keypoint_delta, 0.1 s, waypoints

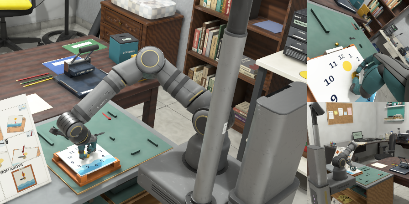R -132 929 1225, 0 100 1, 55 0 84, 6, tips 12 25 91, 16 51 92, 5 37 53. Base. Camera 974, 5 49 87, 99 -10 0

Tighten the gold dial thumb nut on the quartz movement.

R499501499502499507500499494t505516491i502483490m500500500 B500500500
